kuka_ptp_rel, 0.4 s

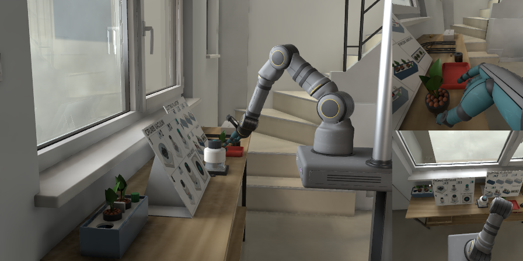R joints 29 43 -8 111 50 -33 39, 450 -367 84, 66 -26 -71, -37 -93 0, 46, tips 13 -1 104, 13 79 105, 5 36 62. Torso joints 501. Base. Camera 308 1519 487, 15 -97 -18, -99 -15 0

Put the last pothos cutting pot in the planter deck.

PTP_REL {A1 -0.75, A2 5.81, A3 -0.30, A4 -7.47, A5 3.52, A6 1.19, A7 -2.55}
GRIP(45.9)
